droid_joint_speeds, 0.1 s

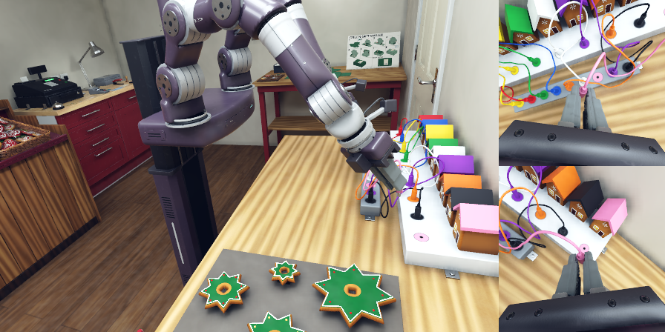R joints 20 28 43 69 66 24 50, 597 -299 1023, 56 19 -80, 68 -66 32, 11. L joints -33 30 26 92 106 -17 73, 512 -35 1016, 51 -1 -86, -43 -87 -25, 11. Torso joints 804. Base. Camera 543 -915 1359, -36 83 -43, 93 34 -11

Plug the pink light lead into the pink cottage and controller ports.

[0.12, 0.87, -0.52, -0.54, -0.09, 0.54, 0.59, 1.00, -0.06, -0.14, 1.05, -1.05, -0.81, 0.01, 1.37, 1.00, 0.000, 0.000, 0.000, 0.00]
